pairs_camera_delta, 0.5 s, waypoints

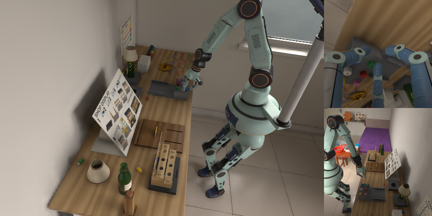R 154 -129 1427, -33 70 64, -94 -28 -18, 30, tips 0 -23 147, 20 11 147, -20 12 147. Base. Camera 971, 9 -75 -66

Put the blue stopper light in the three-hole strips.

position x=+17 y=-27 z=+69 rotation rx=-1.0 ry=+2.8 rz=-1.4 grip=+1 index index_x=+0 index_y=+0 index_z=+0 middle middle_x=+0 middle_y=+0 middle_z=+0 | base forward=+0 left=+0 turn_left=+0.0
